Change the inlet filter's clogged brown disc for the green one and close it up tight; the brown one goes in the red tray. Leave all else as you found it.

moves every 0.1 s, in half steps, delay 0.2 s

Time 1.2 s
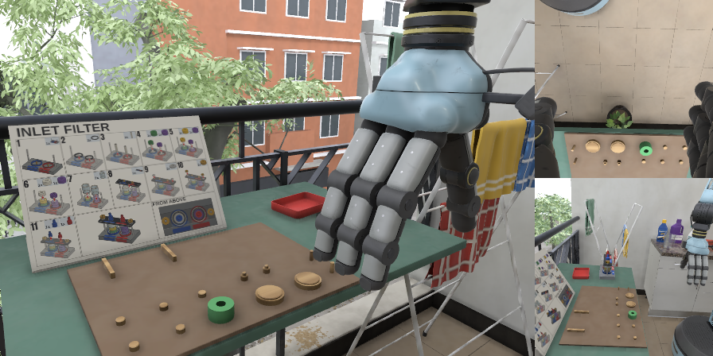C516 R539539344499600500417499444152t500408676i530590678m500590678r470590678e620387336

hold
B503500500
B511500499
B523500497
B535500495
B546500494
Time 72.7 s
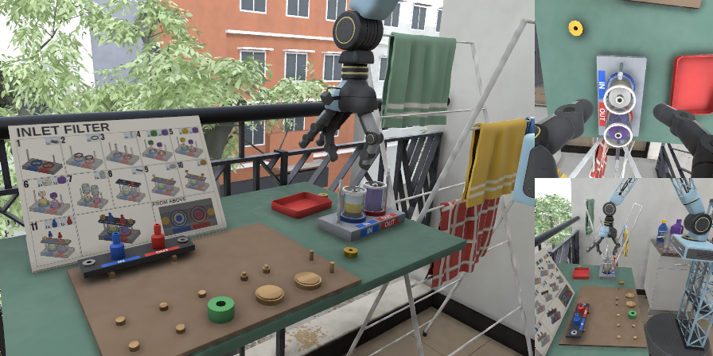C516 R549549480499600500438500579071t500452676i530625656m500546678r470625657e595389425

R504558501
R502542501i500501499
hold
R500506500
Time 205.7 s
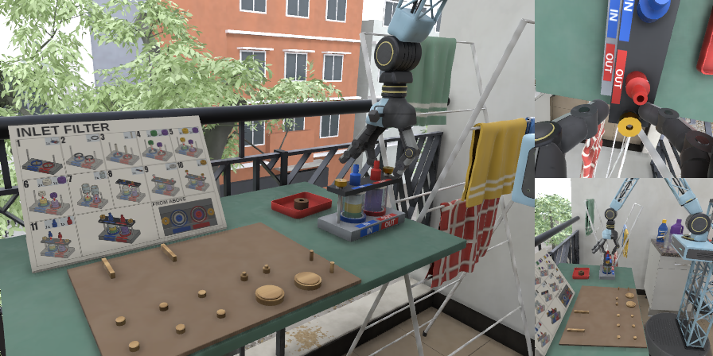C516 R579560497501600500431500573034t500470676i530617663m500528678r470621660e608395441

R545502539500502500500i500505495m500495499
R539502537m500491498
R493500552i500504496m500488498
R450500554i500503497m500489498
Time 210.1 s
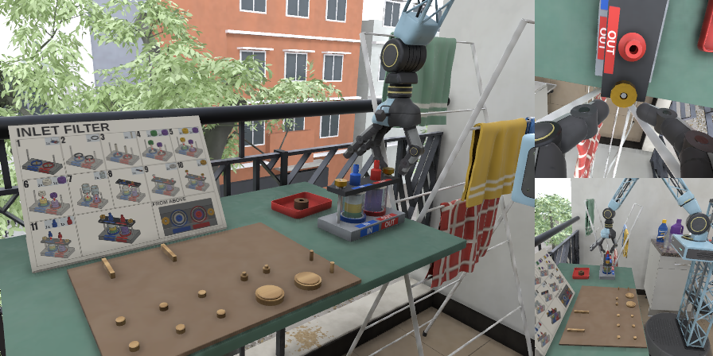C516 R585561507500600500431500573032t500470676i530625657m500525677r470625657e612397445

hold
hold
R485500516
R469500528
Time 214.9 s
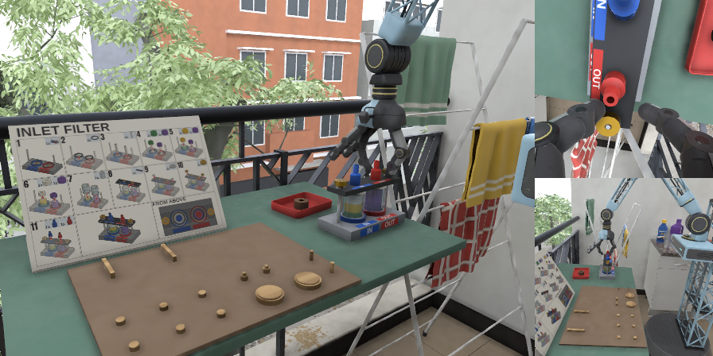C516 R575561502500600500431500573036t500468676i530625657m500527678r470625657e606398444

Rt500499500
hold
Rt500498500
R509500490
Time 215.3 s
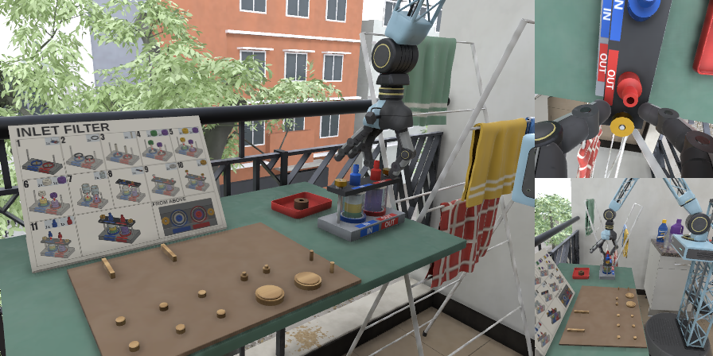C516 R577561500500600500431500573032t500472675i530625657m500527678r470625657e607396442

R522500475t500499500
R533498481
R529498513
R533500535
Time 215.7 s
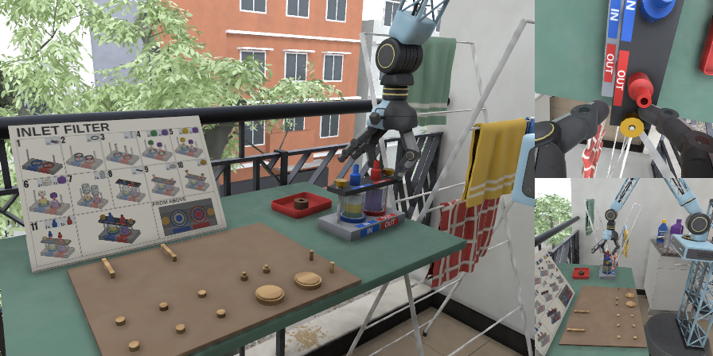C516 R580561497500600500432500573034t500471675i530625657m500528678r470625657e608395441

R549502538m500494499
R532502539m500491498
R481500557m500488498
R445500550m500491498
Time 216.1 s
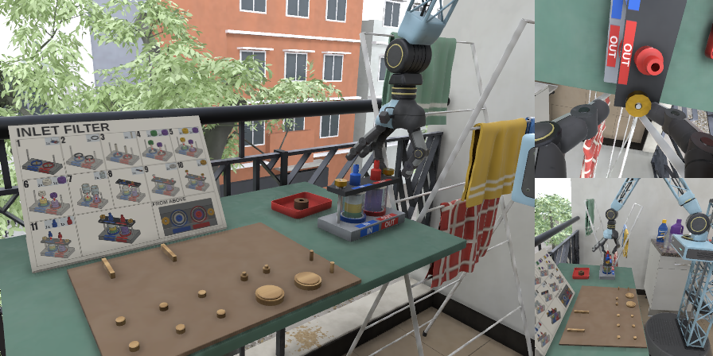C516 R587561503500600500431500573042t500471675i530625657m500536679r470625657e612395443

R450502506m500499500
R466500469m500502500
R451500462t500504500
R463500462t500506499
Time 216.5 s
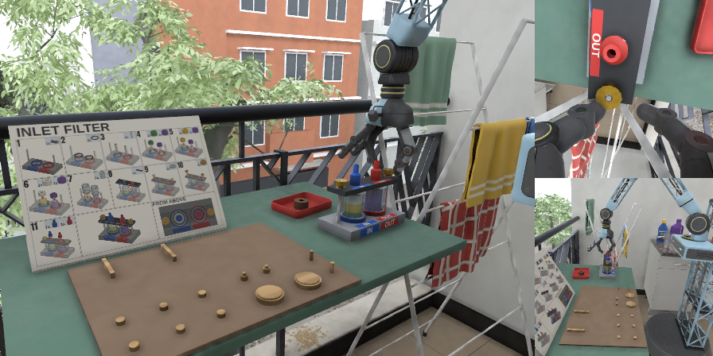C516 R581561508500600500431501573037t500466676i530625657m500525677r470625657e610399447

R513500443t500510499
R554498452t500509498
R552498495t500503499
R521500534t500499500
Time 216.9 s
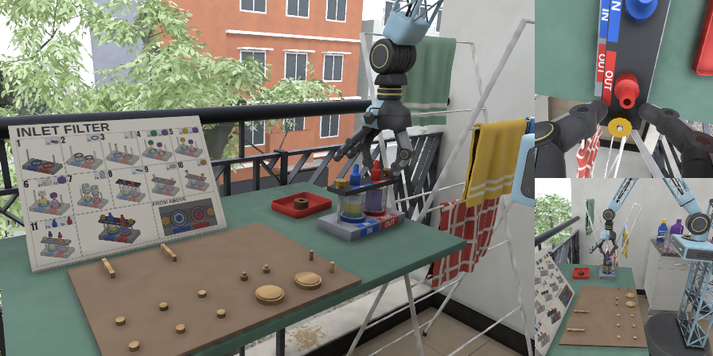C516 R578561498500600500431500573035t500470676i530625657m500528678r470625657e607396442

R502502542m500494499
R494500525498480499500m500493499
R493500510500438500500
R495502503500406500500m500499500
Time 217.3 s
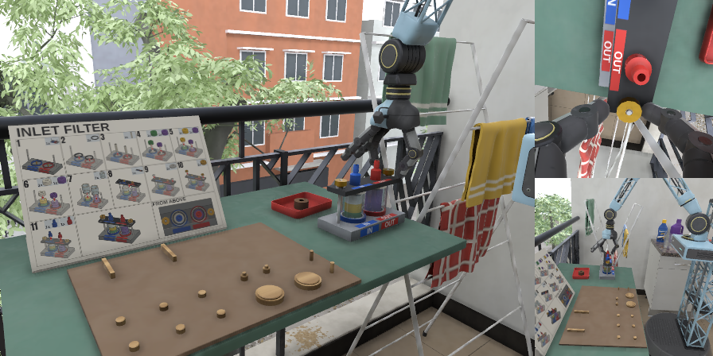C516 R582561503500600500431500572036t500471676i530625657m500529678r470625657e610396443

R500500500500394500500
R498498499499416502500
R500500500499456502500
Rm500501500
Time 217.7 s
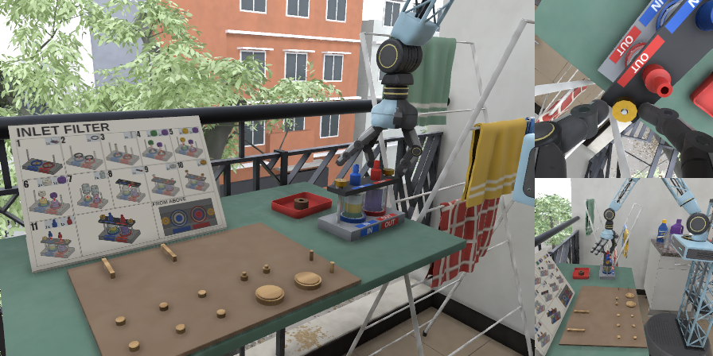C516 R581561504500600500401500517034t500470676i530625657m500527678r470625657e617398447

hold
hold
Rt500503500m500497500
Rt500505500m500493500
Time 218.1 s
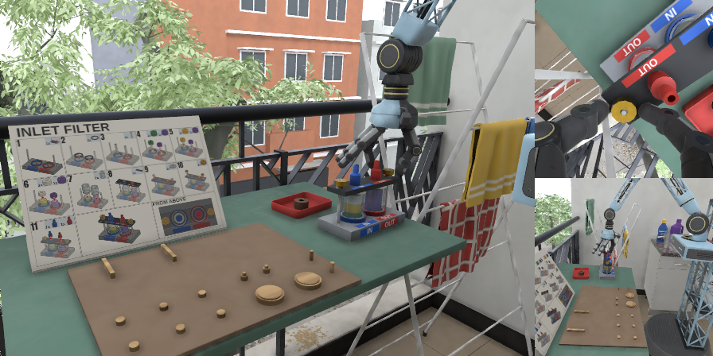C516 R581561504500600500400500506035t500470676i530625657m500528678r470625657e620398448

Rm500490500
Rt500505500m500495500
Rt500502500m500501500
Rt500513496i500497503m500480492r500498501
Rt500526488i500493506m500460479r500495504
Rt500535481m500447466r500492506
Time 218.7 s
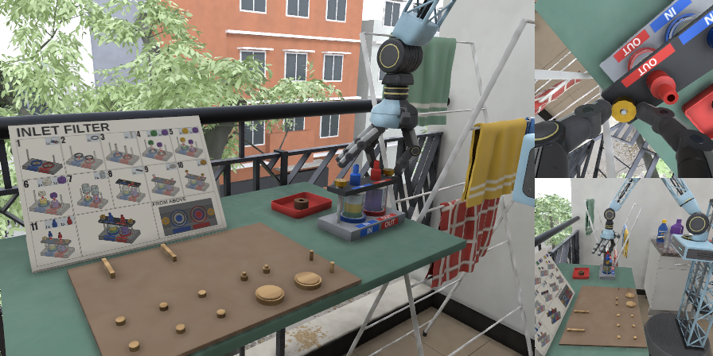C516 R581561504500600500400500506026t500474676i530625657m500523679r470625657e620398448

R500498500501508498500t500534482i500492506m500449467r500492506
R500498500501522498500t500534482i500492506m500448467r500492506
R500498500500534500500i500492506m500448468r500492505
R500498500500540500500i500492505r500492505
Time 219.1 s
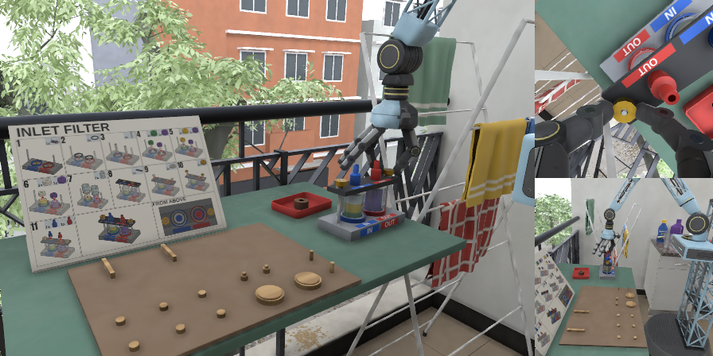C516 R581562504500600500400500508021t500477675i530618663m500521677r470617663e619398448

R500498500500540500500i500492505r500492505
R498498499501538498500i500492505r500492505
R500498500501538498500i500492505r500492505
R500498500500538500500i500492505r500492504
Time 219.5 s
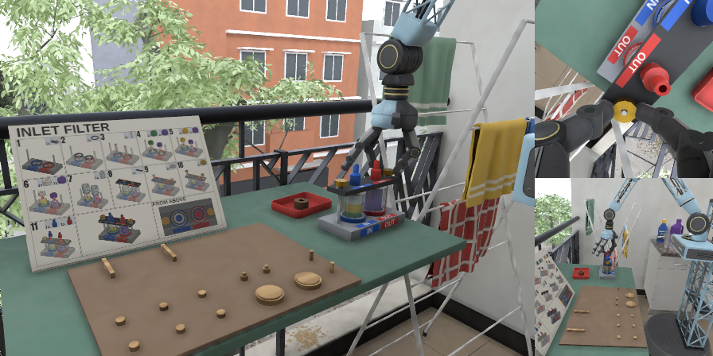C516 R581562504500600500406500533021t500477675i530608669m500521677r470608669e616398447

R500498500500540500500i500494503r500492504
R500498500500540500500
R498498499501538498500
R498496499501538498500i500498501r500498501
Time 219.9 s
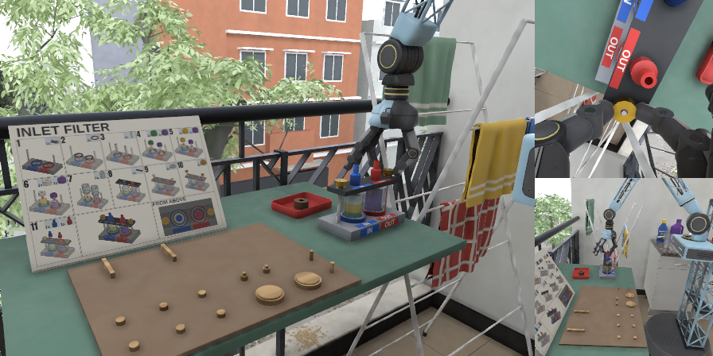C516 R581562504499600500418499558021t500477675i530599675m500521677r470599674e613397445

R499496502500538500500
R499498502500538500500
R499498502500532500500
hold
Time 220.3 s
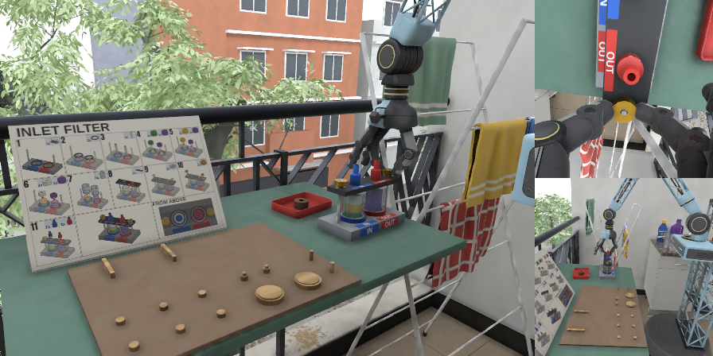C516 R581562504500600500437500577021t500477675i530597676m500521677r470596676e609397444

hold
hold
Rt500518493m500471488
Rt500499500m500499500
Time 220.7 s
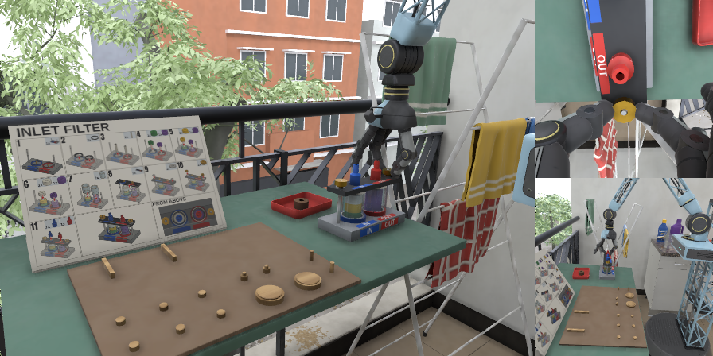C516 R581562504499600500448499586021t500477675i530596676m500521677r470595676e607397443

Rm500500501
R500498500m500501500
Rt500501499
Rt500500499m500501499
Rt500496499i500502499m500504499r500502499
Rt500495500i500515492m500506499r500514492
Rt500494500i500520487m500506500r500517491
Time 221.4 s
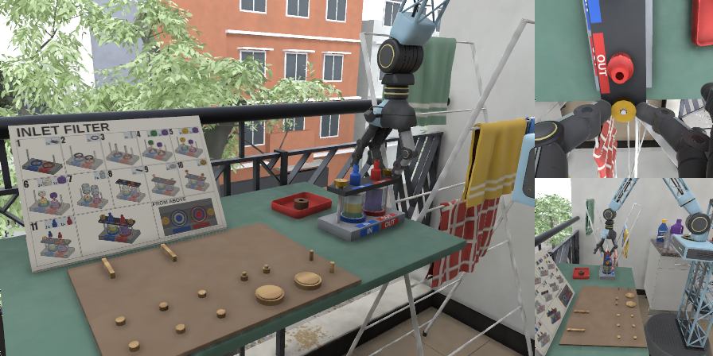C516 R581561504500600500448500586026t500474675i530596676m500523678r470595676e607397443

Rt500497501i500520487m500503501r500516490
R500500500500482500500t500499501i500515488r500514491
R500500500500448500500i500510492r500513491
R500500500500420500500i500506495
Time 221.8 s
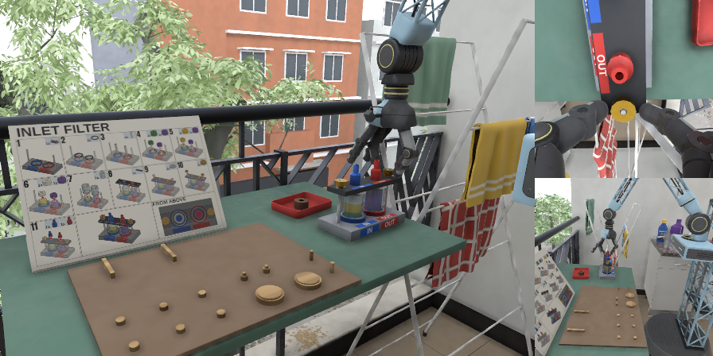C516 R581561504500600500448500585037t500469675i530613666m500529677r470611668e607397443

R500500500498410499500i500504497r500505495
R500500500498408499500r500502498
R500500500500410500500r500503497
R501500498500428500500r500505496
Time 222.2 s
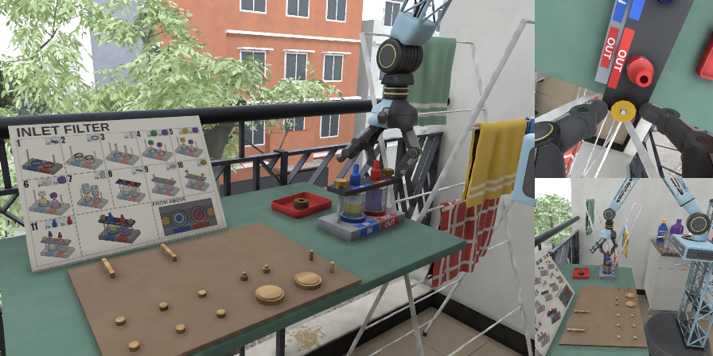C516 R581561504500600500415500553037t500469676i530624657m500529678r470622659e613397445

R501500498500464500500
R500500500500490500500
Rr500501499
hold
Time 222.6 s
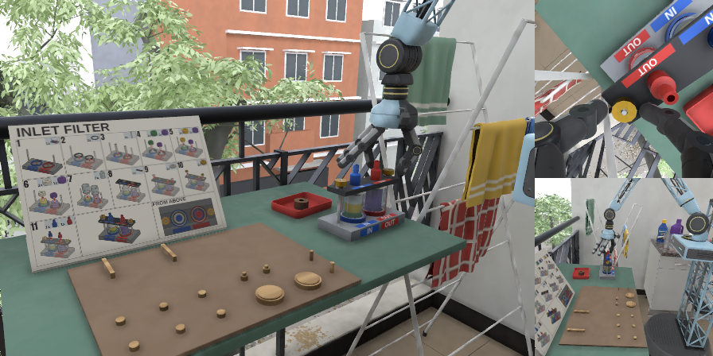C516 R581561503500600500400500506037t500469676i530625657m500529678r470624658e619398448

Rt500502500m500498500
Rt500505500m500495500
Rt500508500m500491500
Rt500505500m500495500
Rt500505500m500499500
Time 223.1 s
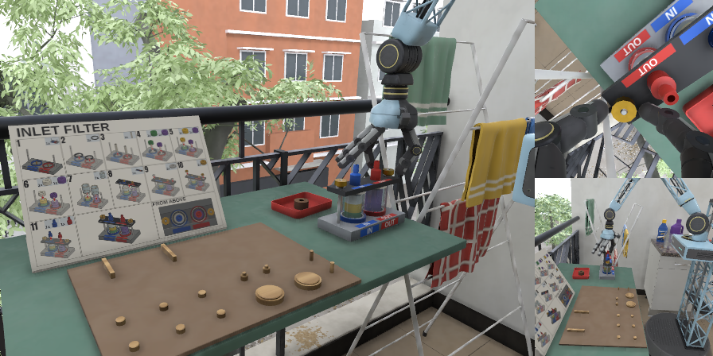C516 R581561504500600500400500506034t500470676i530625657m500527678r470625657e619398448

Rt500506498m500489496r500498501
Rt500520492i500496503m500468486r500495504
Rt500532484i500493506m500451471r500493506
R500500500500502500500t500535482i500492507m500448467r500492506
R500498500500516500500t500535482i500492506r500492506
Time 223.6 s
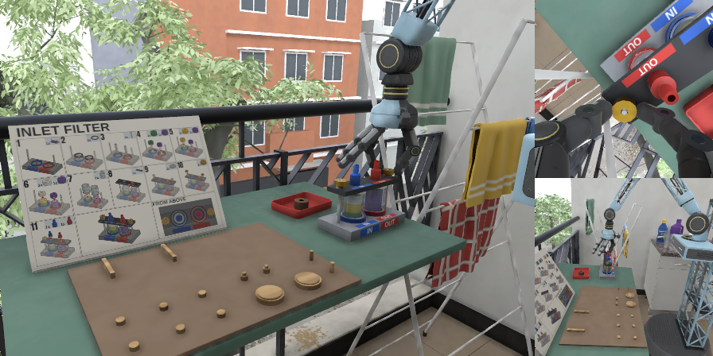C516 R581561504500600500400500507024t500475676i530624658m500523678r470623658e619398448

R500498500500530500500i500492506m500449468r500492506
R500498500500538500500i500492506r500492505
R500498500500538500500i500492505r500492505
R500498500500538500500i500492505r500492505
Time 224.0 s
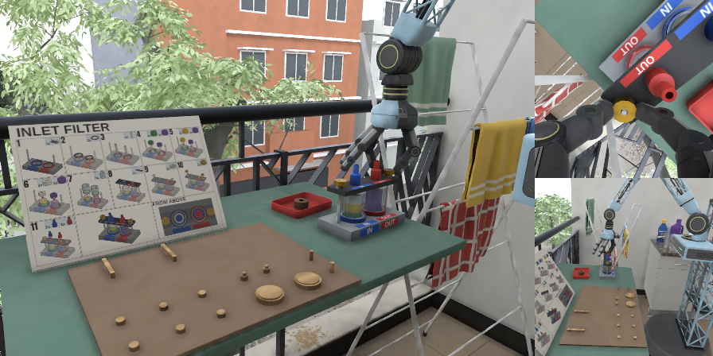C516 R581562504500600500401500517021t500477675i530614666m500521677r470614665e618398448

R500498500500538500500i500496502r500492505
R498498499500540500500i500495503r500492505
R498498499500540500500i500495503r500491504
R498498499501538498500
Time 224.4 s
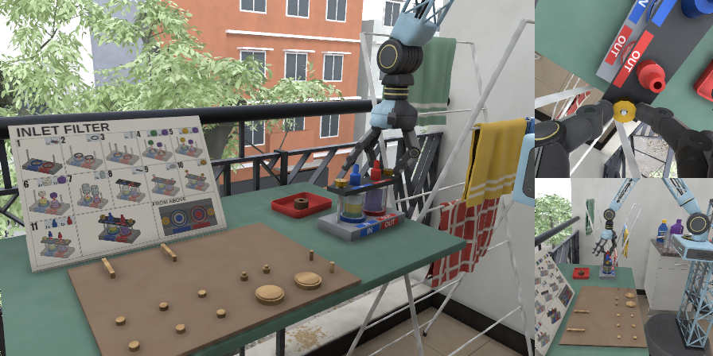C516 R581562504500600500408500539021t500477675i530605671m500521677r470606671e615397446

R500498500501538498500
R498498499500538500500
R499498502500540500500
R499498502500540500500r500499501
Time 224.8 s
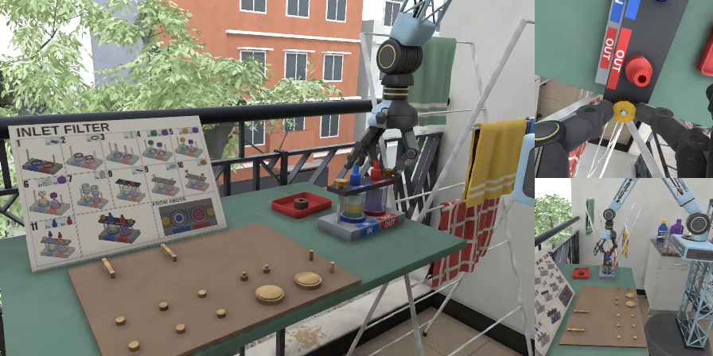C516 R581562504500600500424500565021t500477675i530601674m500521677r470595675e611397445

R499498502501536498500
R500496500500524500500
hold
R499498502500502500500
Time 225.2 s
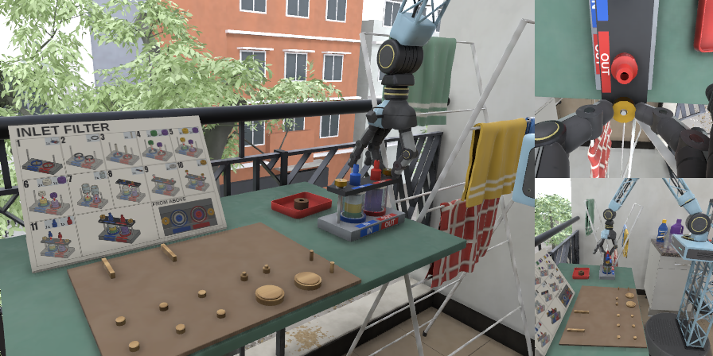C516 R581562504500600500444500583021t500477675i530600674m500520677r470595676e608397443

hold
hold
Rt500518493m500472488
Rt500501500m500499500
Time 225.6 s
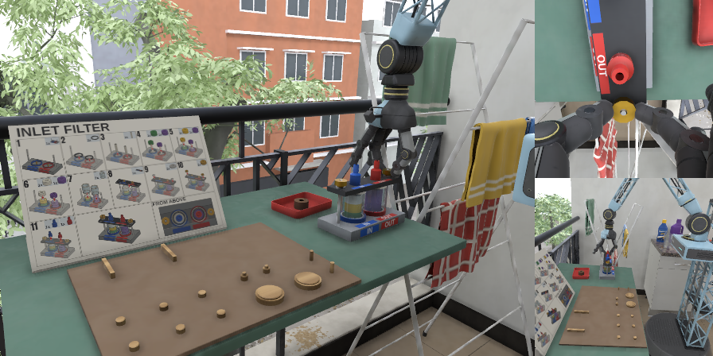C516 R581562504500600500448500586021t500477675i530600674m500520677r470594676e607397443

Rt500499500m500500501
R500498500m500501500
Rt500500499
Rm500501499
Rt500496499i500502499m500505499r500502499
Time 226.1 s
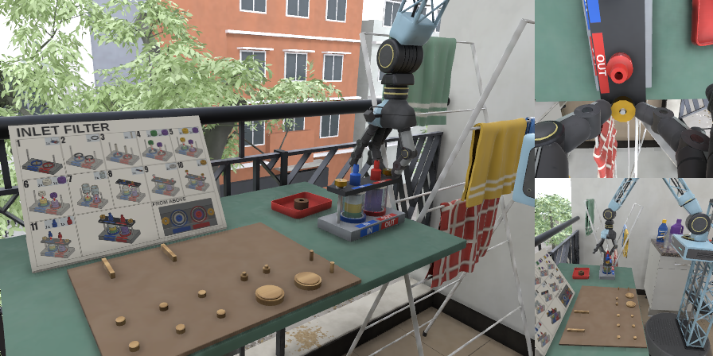C516 R581561504500600500448500586025t500474676i530600674m500522678r470594676e607397443

Rt500495500i500513492m500507500r500515492
Rt500494500i500518488m500506500r500520489
Rt500497501i500517488m500503501r500522486
R500500500500480500500t500499501i500512490r500516489
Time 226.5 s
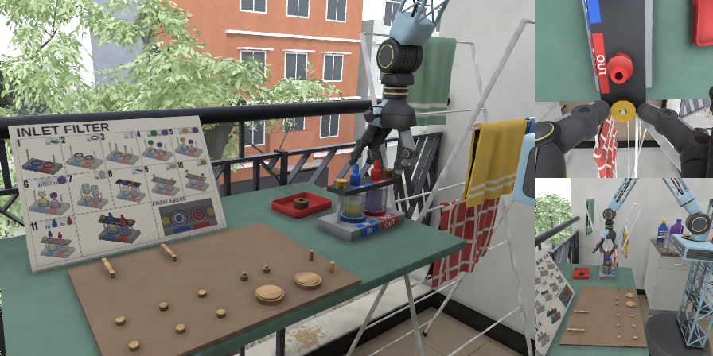C516 R581561504500600500448500586034t500470675i530607671m500527677r470602673e607397443

R500500500500446500500i500508493r500511491
R500500500500420500500r500507494
R500500500500410500500
R500500500500410500500i500502498
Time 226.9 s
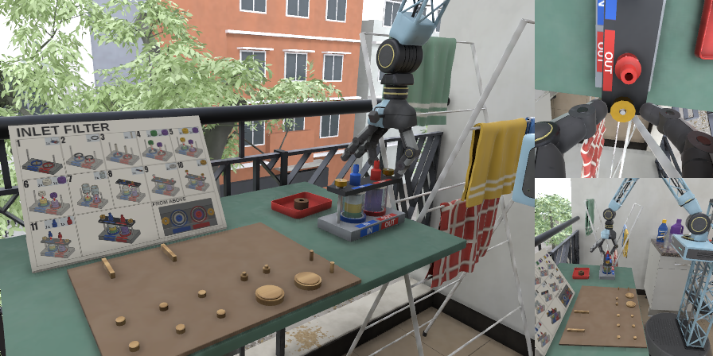C516 R581561504500600500430500571038t500468676i530622659m500529678r470622660e609397444

R500500500498410499500i500501499r500503497
R502500501498430499500
R500500500500464500500
R500500500499490502500r500503497
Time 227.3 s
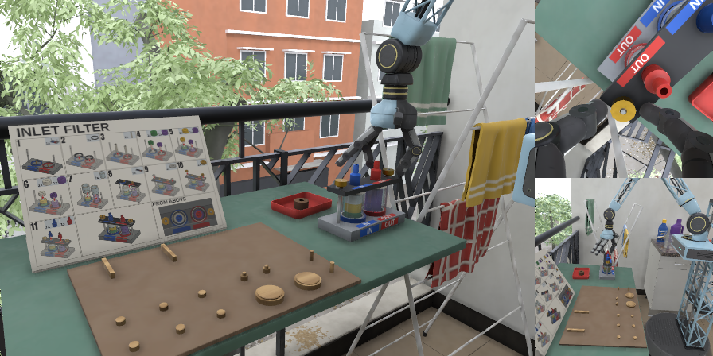C516 R581561504500600500401500515038t500469676i530624657m500529678r470620661e617398447

hold
R502500501r500503497
Rt500502500m500498500r500506495
Rt500505500m500494500
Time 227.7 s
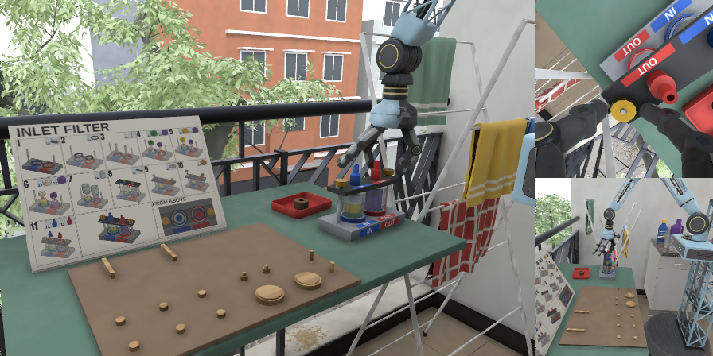C516 R581561504500600500400500506037t500469676i530624657m500529678r470618662e620398448

Rt500509500m500491500
Rt500505500m500494500
Rt500505500m500494500
Rt500506498i500499501m500489496
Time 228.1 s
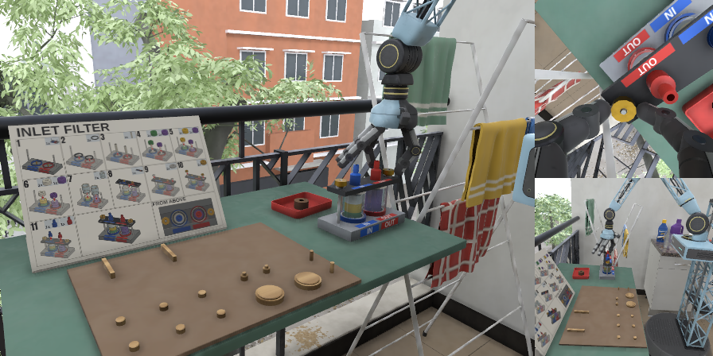C516 R581561504500600500400500507027t500473676i530624657m500524678r470624658e620398448

Rt500520492i500494505m500468486r500497503
Rt500533484i500493506m500452471r500493506
R500500500500502500500t500536481i500492506m500449467r500491508
R500498500500514500500t500536481i500492506m500448467r500492506
R500498500501528498500t500536482i500492506r500492506
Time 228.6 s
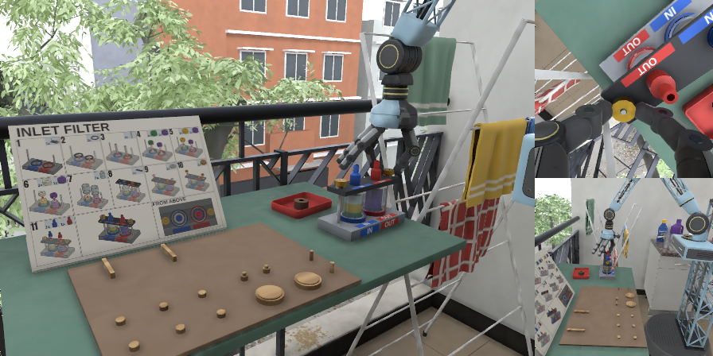C516 R581561504500600500400500507022t500476675i530619662m500521678r470620661e620398449

R500498500501538498500t500535482i500492505r500493505
R498496499500540500500i500492505
R500498500500540500500i500492505
R500498500500538500500i500492505r500501499
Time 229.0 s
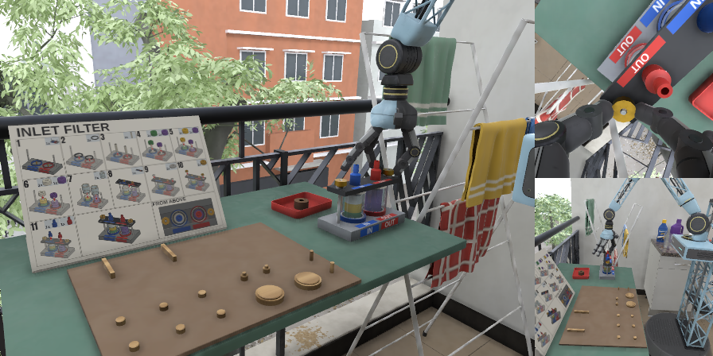C516 R581562504500600500404500527021t500477675i530609668m500520677r470608671e617398448

R500498500501538498500i500492505
R500498500501540498500i500492504
R498498499501540498500
R498498499500540500500
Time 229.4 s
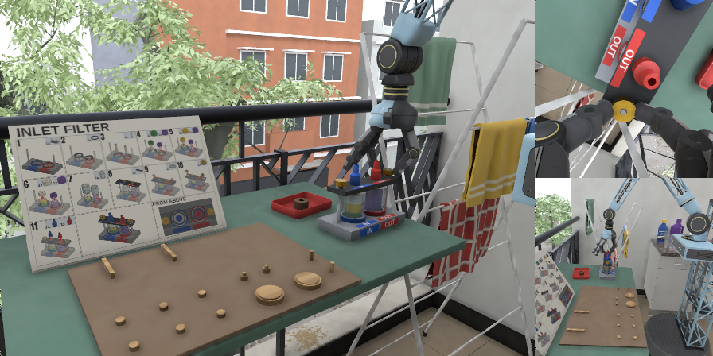C516 R581562504500600500414500551020t500477675i530600674m500520677r470604673e614397446

R498498499500540500500i500497501
R500498500500540500500
R500498500501540498500
R499496502501536498500
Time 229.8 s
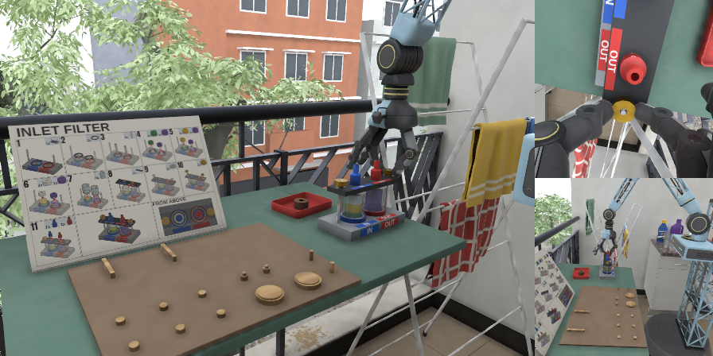C516 R581562504500600500432500573020t500476675i530595676m500520677r470603673e611397445

R499496502500524500500
hold
hold
Rt500527488m500460478r500504498
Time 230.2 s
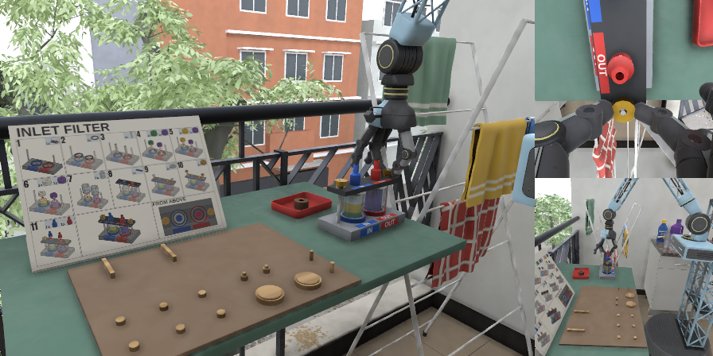C516 R581562504500600500448500585020t500476675i530594676m500520677r470603673e607397443

Rt500510497m500485495r500501499
Rt500499500m500500501r500499500
Rm500501500r500499501
Rt500500499
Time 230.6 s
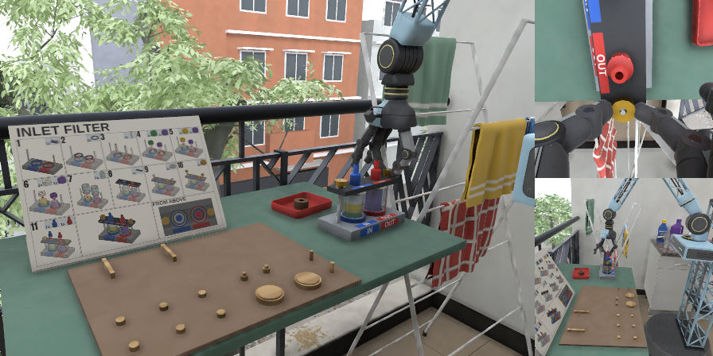C516 R581561504499600500448500585021t500476675i530594676m500520678r470604673e607397443

R500500500t500500499m500500499
Rt500498499i500504498m500503499r500502499
Rt500495500i500513494m500508500r500508494
Rt500494500i500520489r500514490
Ri500519488m500505501r500510492
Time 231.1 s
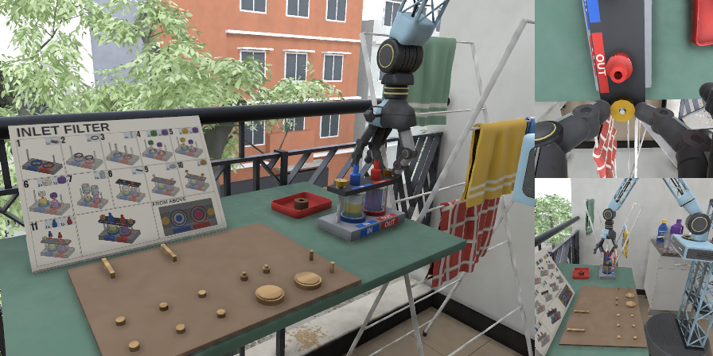C516 R581561504500600500448500585027t500472675i530595676m500522678r470604673e607397443

R501500498500494500500t500499500i500515489m500501500r500509493
R501500498500464500500t500501501i500512491r500512490
R500500500500432500500i500508493
R502500501500414500500i500505496r500512490
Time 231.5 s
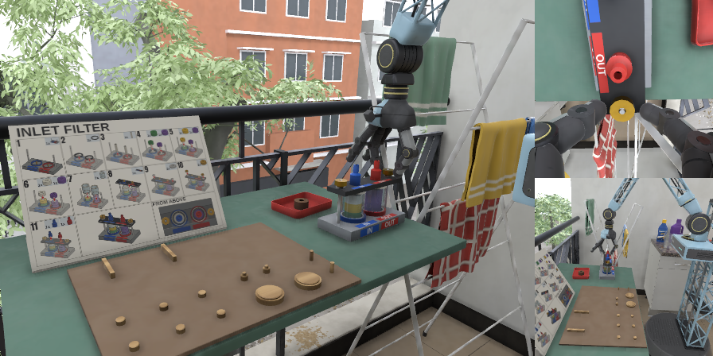C516 R581561504500600500447500585039t500467675i530616664m500529678r470612668e608397443

R502500501500410500500
R500500500500410500500i500504496r500505496
R500500500500416500500i500503497r500505496
R500500500500446500500r500503497
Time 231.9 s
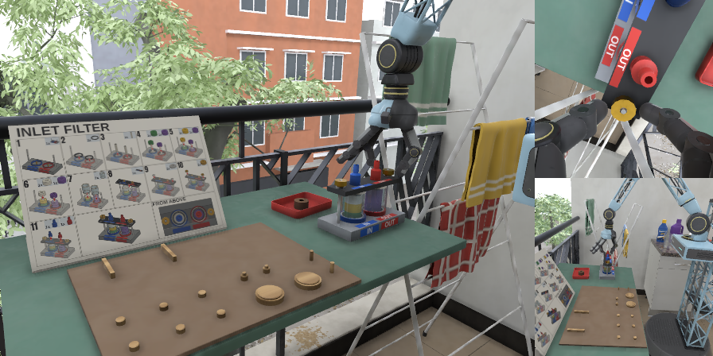C516 R581561504500600500411500546037t500469676i530622660m500529678r470621661e614397446

R500500500500478500500i500504497
Rr500502498
Ri500503497
Ri500501499
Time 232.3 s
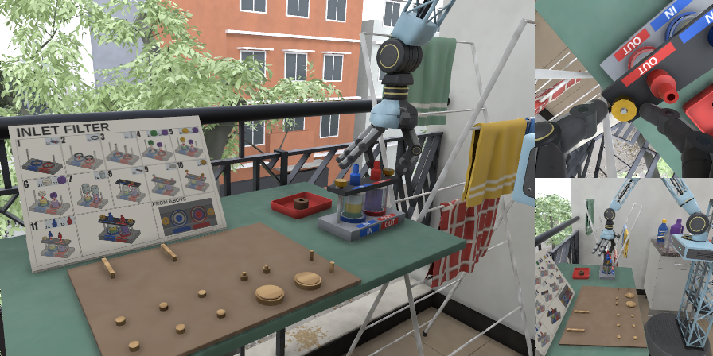C516 R581561504500600500400500506037t500469676i530622659m500529678r470622659e619398448

Rt500504500m500497500r500502498
Rt500508500m500493500
Rt500506500m500490500
Rt500506500m500495500
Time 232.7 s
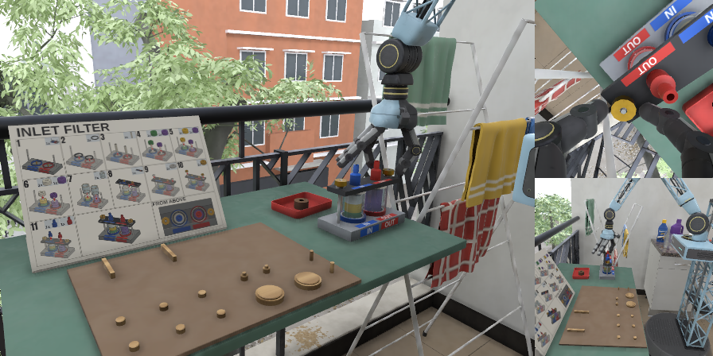C516 R581561504500600500400500507034t500470676i530625656m500528678r470622659e619398448

Rt500500499m500499500
Rt500514495i500496503m500481492r500501499
Rt500527488i500493506m500461480r500498502
Rt500537481i500493506m500449467r500494505
R500498500500508500500i500492506m500450468r500492506
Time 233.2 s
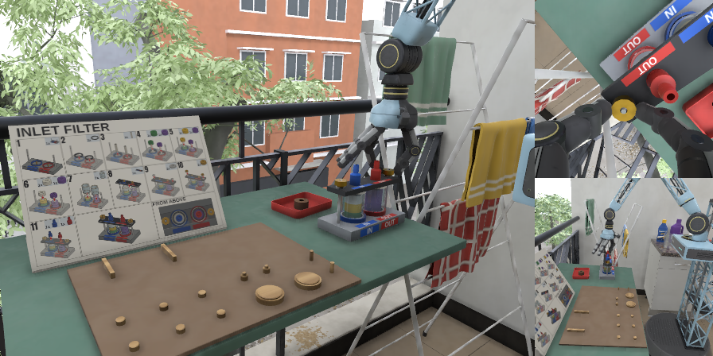C516 R581561504500600500400500507023t500475676i530623658m500521678r470621660e619398448

R500498500500522500500i500492506r500491506
R500498500500534500500i500492506r500493505
R500498500500538500500i500492505r500492505
R500498500500538500500i500492505r500492505
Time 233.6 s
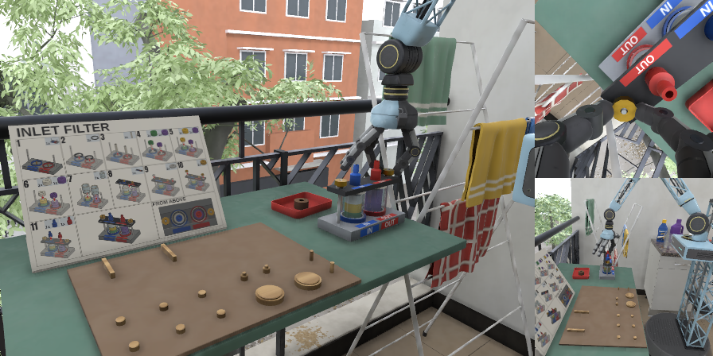C516 R581562504500600500401500517021t500477675i530614665m500521677r470611668e619398448

R500498500500540500500i500492505
R500498500500540500500i500492505r500494503
R500498500501540498500i500492505
R500498500501540498500i500494503r500496502
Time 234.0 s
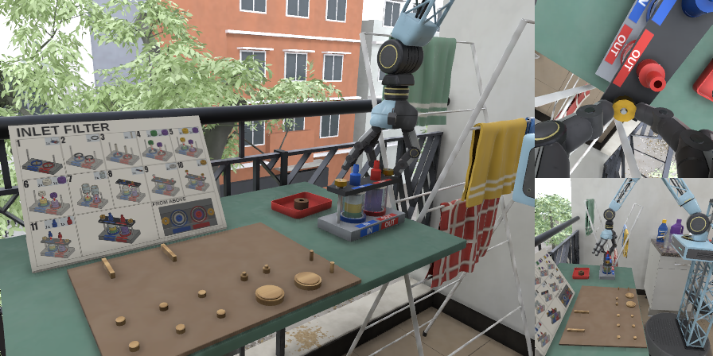C516 R581562504499600500409499542020t500477675i530605671m500521677r470604672e616398447

R498498499500540500500r500496502
R498498499500536500500
R498498499500526500500i500497501m500450469r500497501
R500498500501518498500
